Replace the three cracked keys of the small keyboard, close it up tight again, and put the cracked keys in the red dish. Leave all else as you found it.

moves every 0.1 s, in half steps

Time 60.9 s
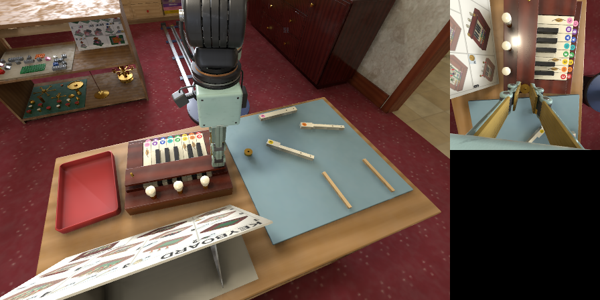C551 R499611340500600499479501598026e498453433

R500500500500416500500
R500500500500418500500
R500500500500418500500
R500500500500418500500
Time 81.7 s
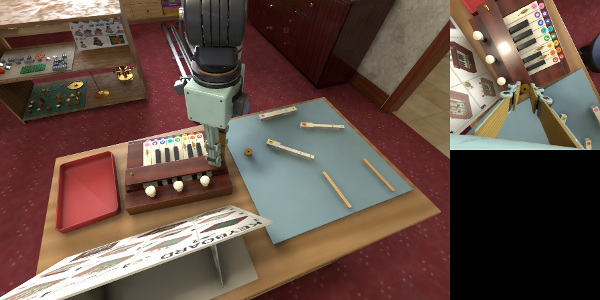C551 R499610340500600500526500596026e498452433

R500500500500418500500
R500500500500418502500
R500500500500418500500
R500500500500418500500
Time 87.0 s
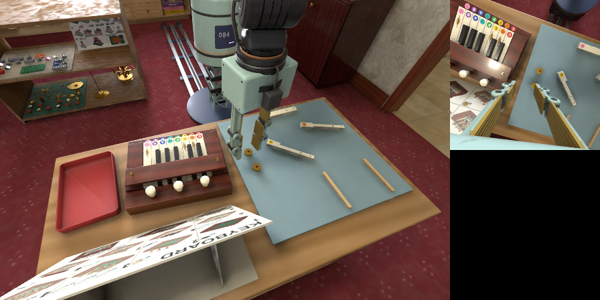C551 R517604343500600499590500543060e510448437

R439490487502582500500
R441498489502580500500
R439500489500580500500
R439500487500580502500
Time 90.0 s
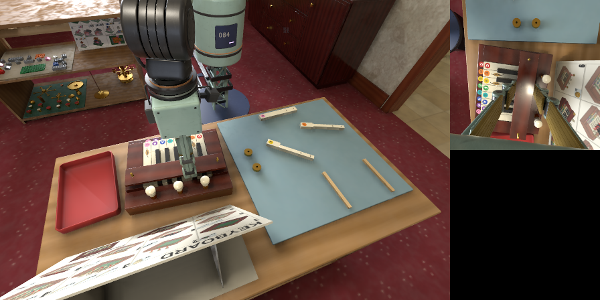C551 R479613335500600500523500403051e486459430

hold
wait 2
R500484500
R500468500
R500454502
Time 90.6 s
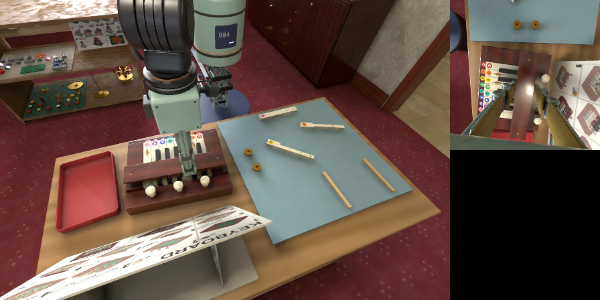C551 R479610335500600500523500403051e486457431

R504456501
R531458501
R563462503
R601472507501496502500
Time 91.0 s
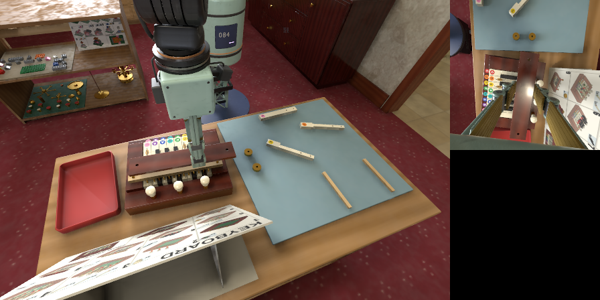C551 R486601336501600500523500403051e490451434

R626486509
R638498508500496500500
R638498508500496498500
R636498509500496498500
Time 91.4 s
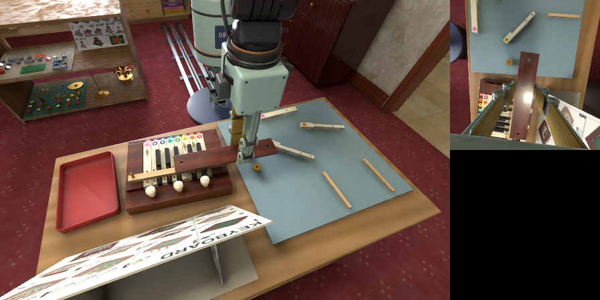C551 R517599338499600500526500404051e507449436

R638498510
R638500508500496498500
R638500508
R638502510499496496500
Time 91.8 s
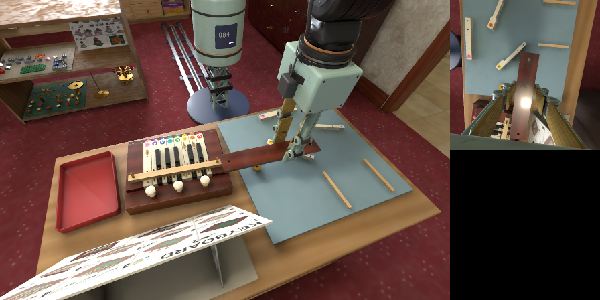C551 R547599340499600501529501404051e525451437

R636500509499496496500
R636500509499496498500
R638500510
R638500510500496498500
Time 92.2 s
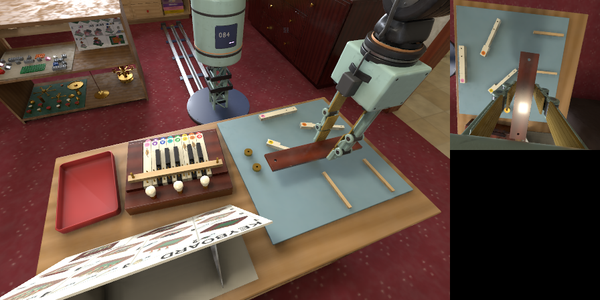C551 R576599342499600500531501405051e541455439

R636502507
R632512508499496498500
R621524510
R599546506
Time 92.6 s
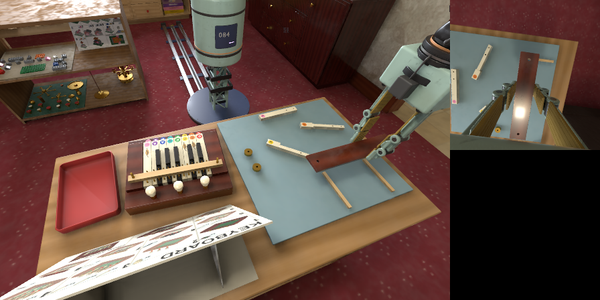C551 R603602344498600500533501406051e558464440

R575564504499498496500
R547576501
R527580500
R510574500
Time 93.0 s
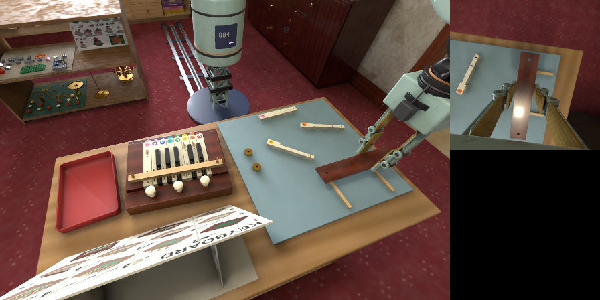C551 R612618345499600501534501406051e566477437

R502566499
R498548500
R498530500498498500513
R498512501
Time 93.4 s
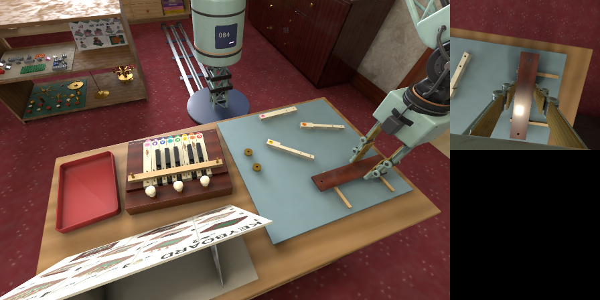C551 R612627345500600500534500406051e567483436

hold
hold
R500500500
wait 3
R500488500
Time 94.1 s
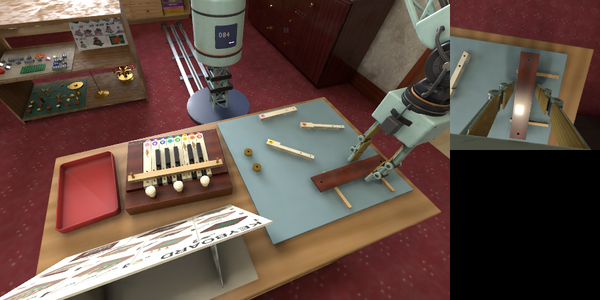C551 R612627345500600500534500406064e567483436

R500474500
R500462500
R499456498
R488434497
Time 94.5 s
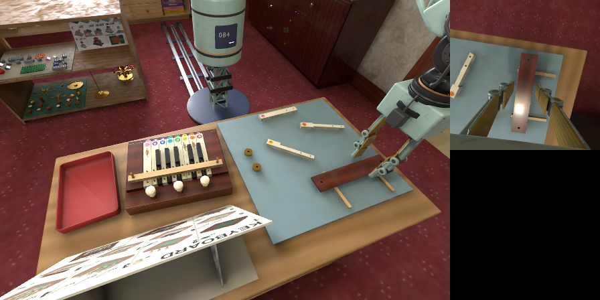C551 R612621345500600500534500406064e566478437

R470414497500502500500
R435418494
R403442492502502500467
R379472488
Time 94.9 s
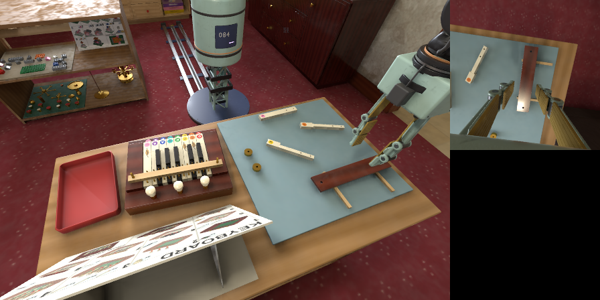C551 R600605343500600498533499406064e557464440

R373488487504502501500
R371498486502504500500
R371500486
R371500488501502502500
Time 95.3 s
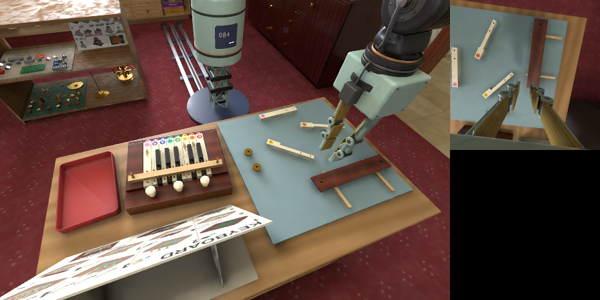C551 R573603341501600499532499405031e541457437

R371500486501502502500
R371500486501504502500
R370500486
R371500486501502502500
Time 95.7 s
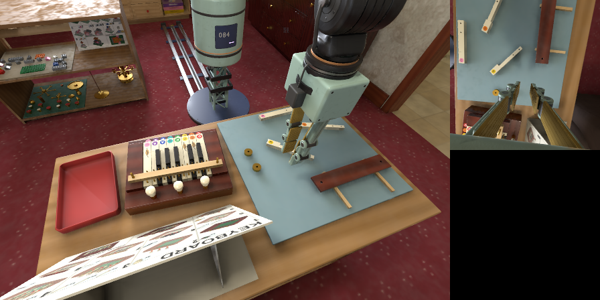C551 R545603338501600500530499405031e525454435

R373500487501502502500
R371500486
R371500486499504504500
R373498487
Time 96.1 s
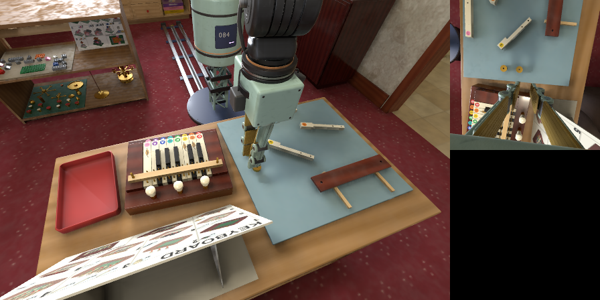C551 R518604335501600500528500404031e509454433

R373498487500502502500
R371500486500502502500
R371502488500504502500
R373500489
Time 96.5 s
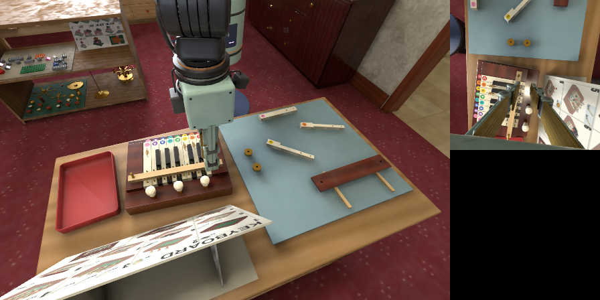C551 R491603332501600500526500404031e493455432

R371500486
R373502487499502504500
R375504487499504504500
R386506488
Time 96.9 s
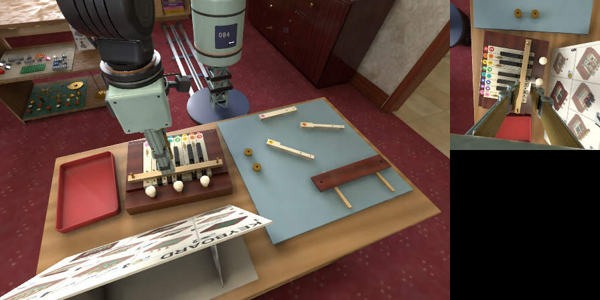C551 R464603329501600500525500403031e477460431

R396510488500502502500
R421518493500502502500
R446520495
R476516496
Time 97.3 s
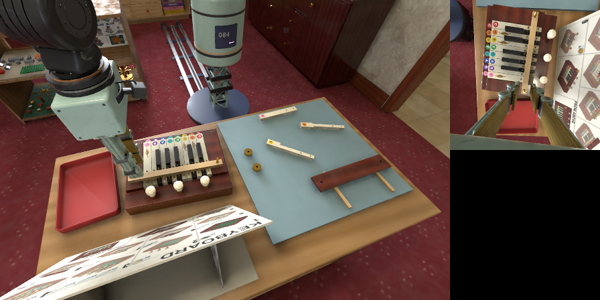C551 R446607328502600501524500403031e466466429

hold
hold
hold
R500522500
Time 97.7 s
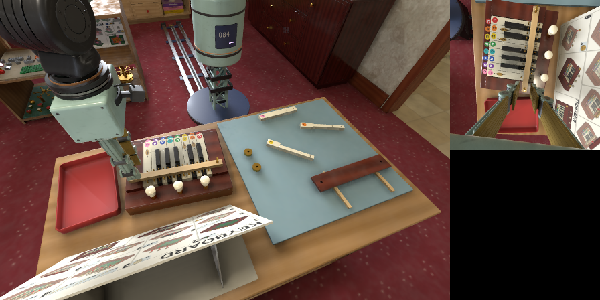C551 R445607327500600500524500403031e467467429

R500542500
R500550500
R502536500500500500479
R502516500
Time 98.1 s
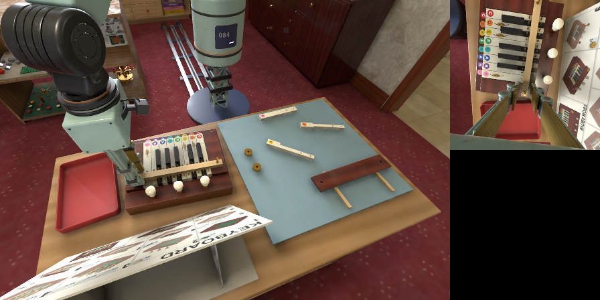C551 R445616327500600500524500403031e466472427

R500506500
hold
R500500500
hold
hold
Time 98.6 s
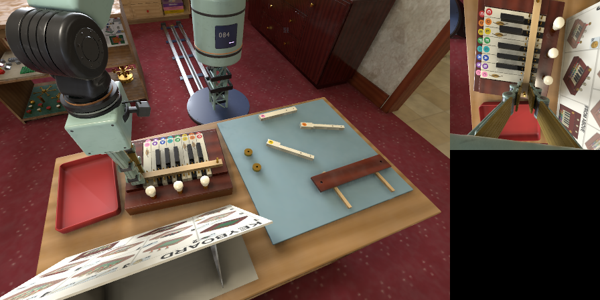C551 R445616327500600500524500403017e466472427

hold
R500484500
R500470500
R500460500
R500462500
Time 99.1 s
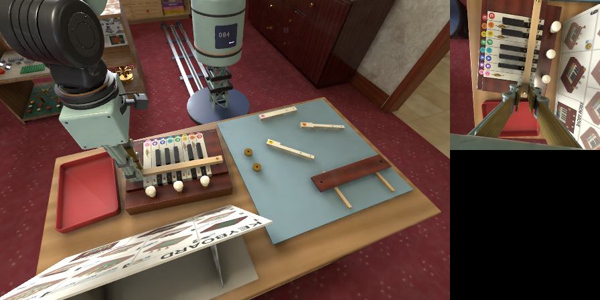C551 R445611327500600499524500403017e467468428

R500464500
R504462499
R528462497
R559462496
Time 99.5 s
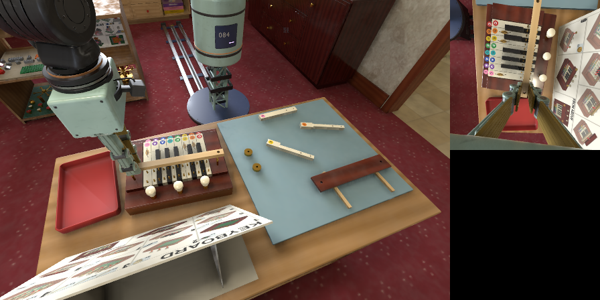C551 R447603327501600500523499403017e468464430

R597474493501498502500
R622488491
R632496490502496500500
R632498490500496498500
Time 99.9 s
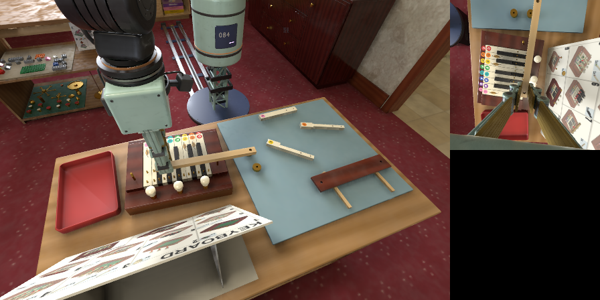C551 R471600326499600500525500403017e483460430

R632500490
R632500490501496496500
R632500492
R630500491500496498500
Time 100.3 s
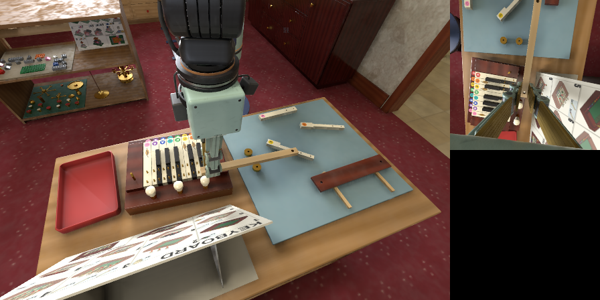C551 R499599324499600501527501404017e499461428

R632500490
R632500490499496498500
R632500490
R632502490
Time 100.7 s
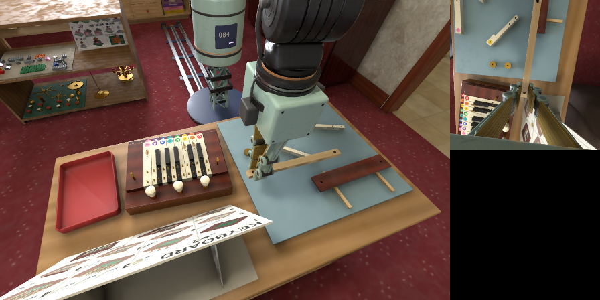C551 R527599322499600500529501404017e515465428

R632502490499496498500
R632500490
R632500490499496498500
R628504491
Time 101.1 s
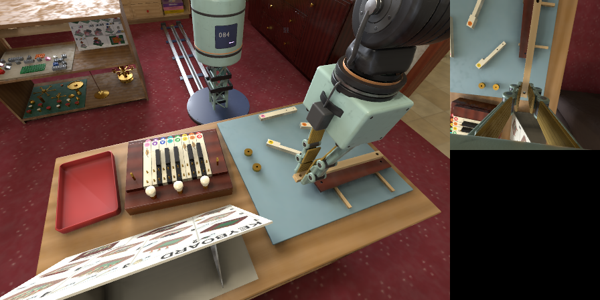C551 R556599319499600500532501405017e532473427

R622516491499496496500
R610532490
R589554491499498498500
R565568496
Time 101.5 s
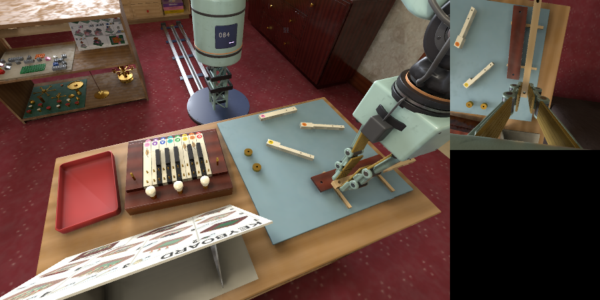C551 R579605318499600501533501406017e545488425

R540576496
R519576497
R507570498
R502562499
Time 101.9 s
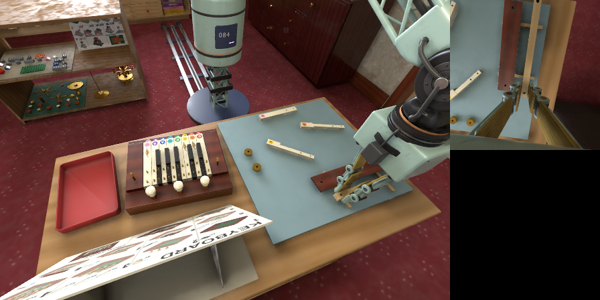C551 R585621318499600501534501406017e549500423

R500544498
R498528500498500500512
R498512501
R500506500
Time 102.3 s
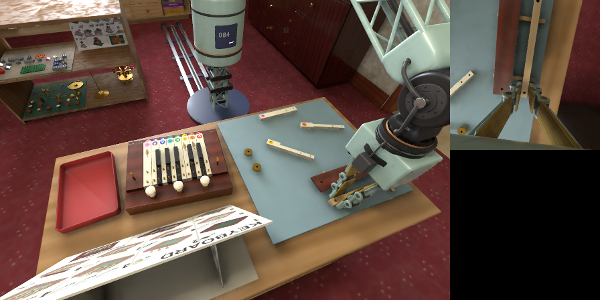C551 R585628317499600500534500406024e549503423

hold
hold
hold
R500488500
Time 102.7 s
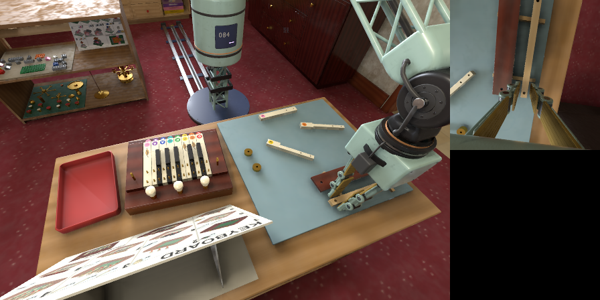C551 R585628317499600500534500406029e549503423

R500474500
R500462500
R498454501
R486434505502500499500
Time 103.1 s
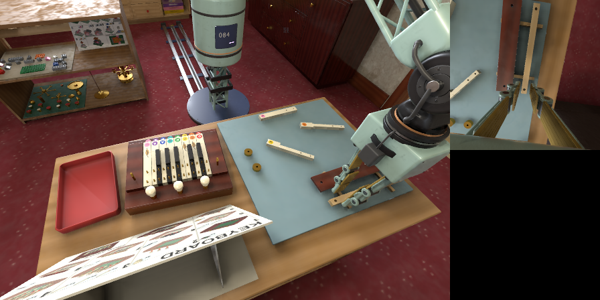C551 R585619318500600499534500406029e549498424

R467416508503500497500
R434422516504502493500
R402444529505502489540
R382472534506504485540
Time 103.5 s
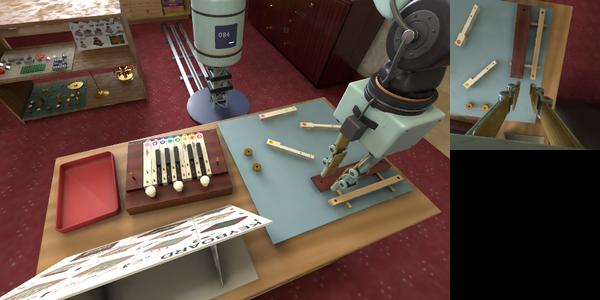C551 R569605322505600500533499405032e539478427

R375488537508504485540
R373498536508504485540
R373500536508504485540
R373500536508504485540
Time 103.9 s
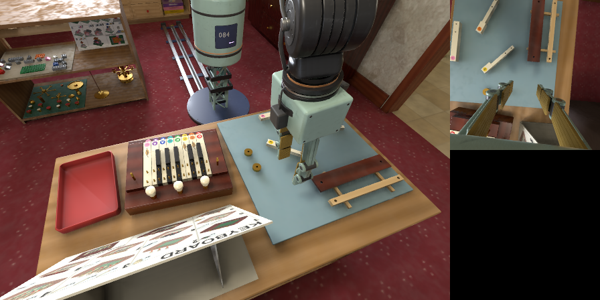C551 R543605330517599503529498404075e519464429

R374500534509502488540
R373500536509502488540
R375500537507504487540
R375502537508504485540
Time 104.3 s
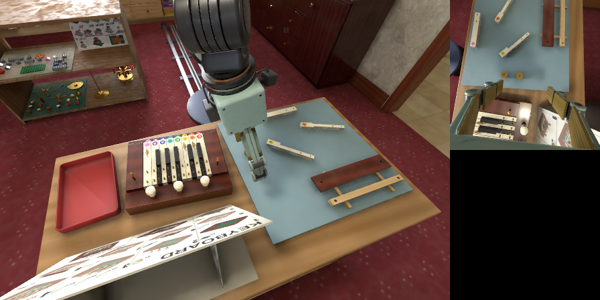C551 R517605337526596506527499404131e498458430

R375500537508504485540
R378500535505504487527
R382502534505502487500
R391506532505502489500
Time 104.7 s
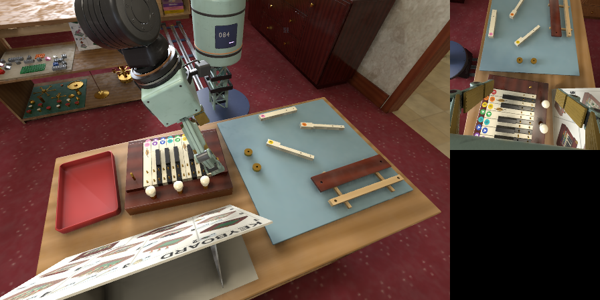C551 R491605345537593508524498403165e477457432

R404514528506502491500
R431518522506502493500
R456522510
R482520506502500499500
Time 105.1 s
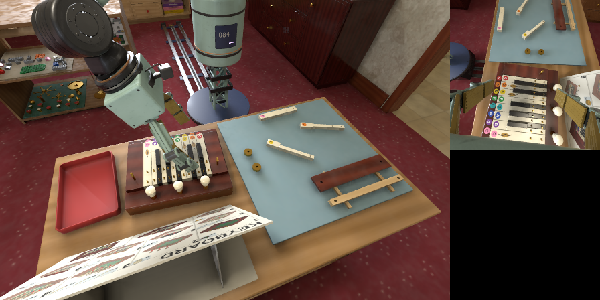C551 R478609349541591509523500403165e465460433

R496512501
R500508500
R500506500
R500504500
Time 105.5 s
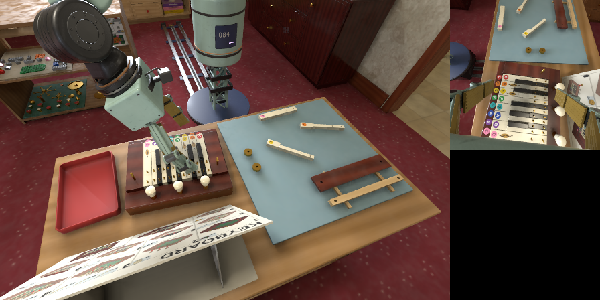C551 R478610349541590510523500403165e464462432

hold
hold
R500524500
R500548500
R502556499
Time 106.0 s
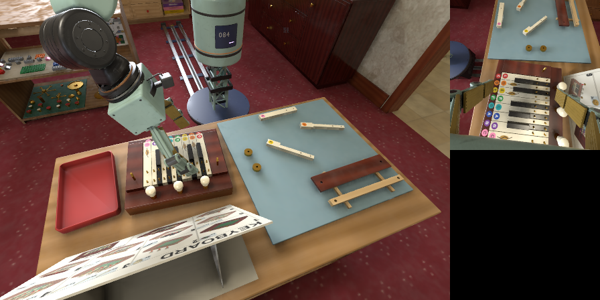C551 R478615349541591510523500403165e464465430

R502542500500500500488
R500520500
R498508500
hold
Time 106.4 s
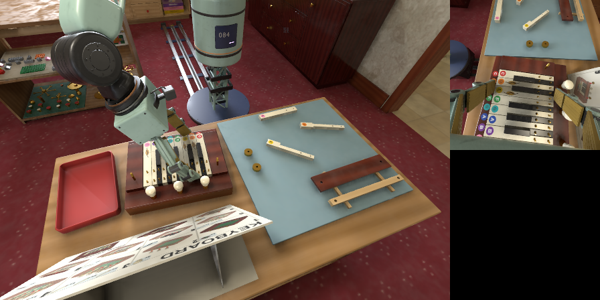C551 R478621349541590510523500403159e464469429

hold
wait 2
R500500500500500500490
hold
hold
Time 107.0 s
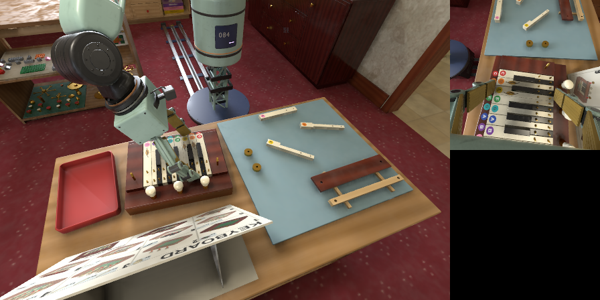C551 R478621349541591510523500403159e464469429

hold
hold
hold
R500482500
R500464500
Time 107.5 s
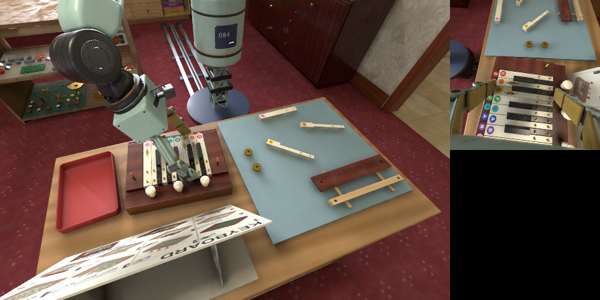C551 R478619349541590510523500403159e464468429

R500450500
R498452500500496502500
R481454495499478506500
R464458489498458510500
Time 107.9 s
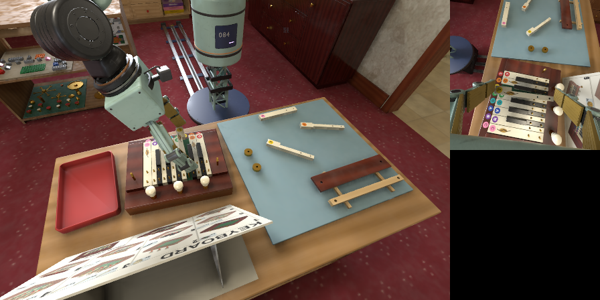C551 R475608348538592512533499406159e465462432

R447470481496440516500
R437482478491428518500
R431492479489422518500
R429494478485422517500
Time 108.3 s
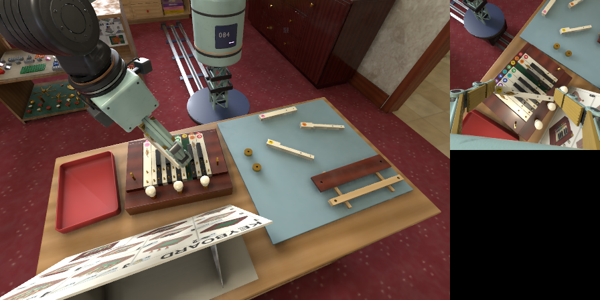C551 R462604344519596520577498436159e467467429

R432496477482422516500
R432496477480424516500
R432498477479424511500
R432496477478424507500
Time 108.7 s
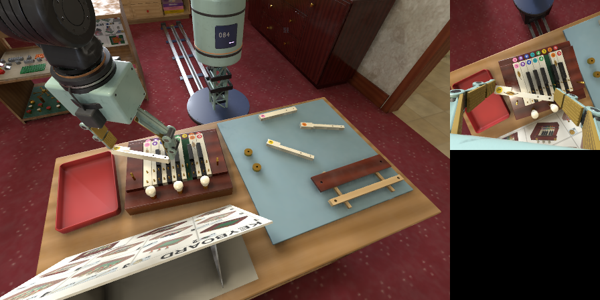C551 R448604339503599513599498488159e467465430

R432496477479424503500
R433496479483424502500
R432500477493424502500
R432500477503424505500
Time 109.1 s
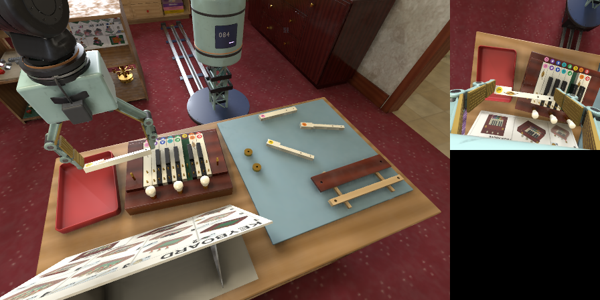C551 R434603334499600505590499544159e462463432

R432506477510424509500
R431506479513424514500
R431506479512424519500
R431506479509424523500
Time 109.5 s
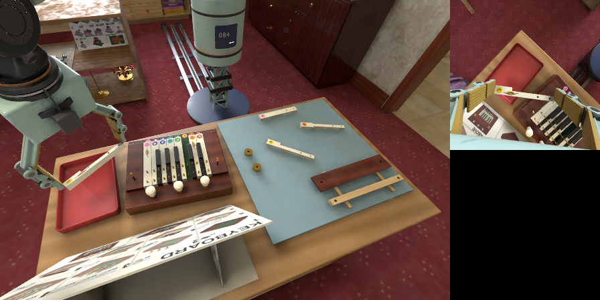C551 R419604329487599510552498585159e458475427

R434510477506424524500
R434512477504424524500
R434520477502424525500
R434528477498424526500
